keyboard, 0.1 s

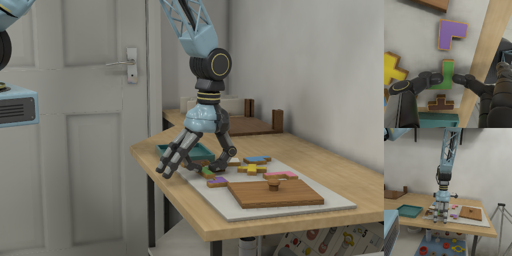R 32 414 1523, -5 100 -3, -93 -6 -36, 17, tips 0 -22 158, 30 113 166, 0 19 160, -30 111 167. Camera 438, 0 19 98, 100 1 0

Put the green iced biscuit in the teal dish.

> a1 r14 w7 e2 l1 x15 index 0 1 -1
